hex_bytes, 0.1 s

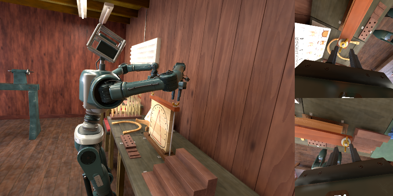R 209 195 1065, -1 100 2, 72 2 -70, 34. L 65 198 1445, -2 100 1, -84 -1 -54, 34. Base. Camera 653, 2 19 98, 100 -8 0

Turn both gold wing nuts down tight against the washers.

80280E83B7F58097FFB0D8047FA834800800800AFD800800800
